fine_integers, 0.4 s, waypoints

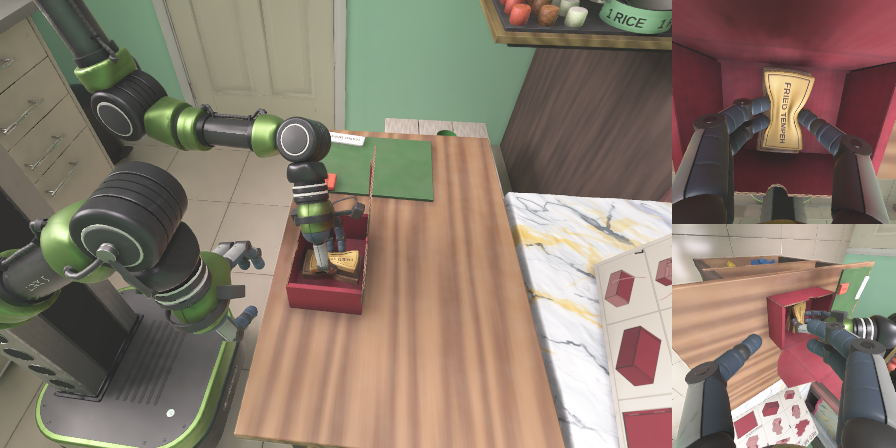R 478 -111 191, 17 58 -80, -13 82 56, 49, tips 0 -34 145, 12 33 147, -12 33 146. L 573 62 50, 25 0 -97, 0 -100 0, 31, tips 0 24 146, 12 -23 147, -12 -24 147. Base. Camera 641 -389 663, -9 65 -75, 99 13 -1
47825,-11143,19139,-1051,28060,8868,4949,0,-3353,14517,1151,3304,14688,-1151,3308,14619,57256,6162,5021,-31144,-16,-4013,3072,0,2430,14589,1152,-2322,14657,-1151,-2381,14698,0,0,0

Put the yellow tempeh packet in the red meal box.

47826,-11129,19142,-1056,28006,8899,4915,0,-3377,14520,1151,3321,14598,-1151,3385,14612,57202,6172,4147,-31124,-107,-4028,2755,0,2127,14490,1151,-2180,14630,-1151,-2244,14676,18,-68,-1
